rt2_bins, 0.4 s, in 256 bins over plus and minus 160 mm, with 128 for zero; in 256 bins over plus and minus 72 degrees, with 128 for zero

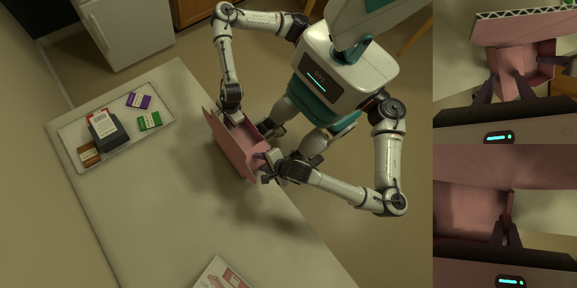R 461 -115 795, 2 0 -100, -1 -100 0, 9. L 464 104 854, 0 -50 -87, -1 -87 50, 50. Base. Camera 794 265 1808, -22 -31 -92, -83 56 1

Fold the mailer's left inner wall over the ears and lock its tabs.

0 128 128 128 128 128 128 255 128 126 118 160 128 128 176 128 128 128
